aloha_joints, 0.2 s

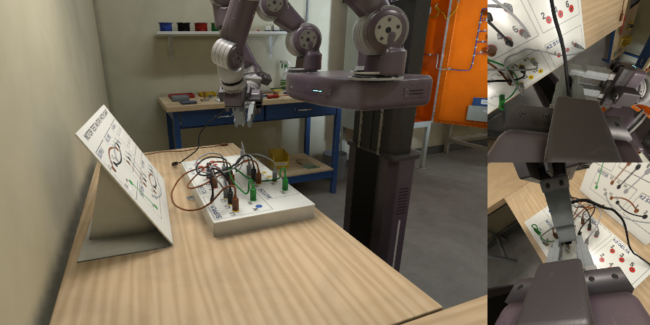R joints 11 45 20 142 -57 -67 -28, 328 -66 1021, 40 71 -58, 87 -50 0, 30. L joints -20 33 20 105 56 44 -59, 341 -46 1036, -29 -50 -81, -40 -71 58, 12. Torso joints 836. Base. Camera 635 876 1210, -29 -90 -31, -95 32 -3
[-0.342, 0.582, 0.354, 1.838, 0.969, 0.767, -1.028, 0.12, 0.194, 0.780, 0.356, 2.473, -1.002, -1.161, -0.481, 0.32, 0.836, 0.000, 0.000, 0.000]

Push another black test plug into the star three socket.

[-0.344, 0.595, 0.320, 1.862, 0.970, 0.763, -1.027, 0.00, 0.275, 0.681, 0.398, 2.483, -1.065, -1.089, -0.491, 0.32, 0.834, 0.000, 0.000, 0.000]
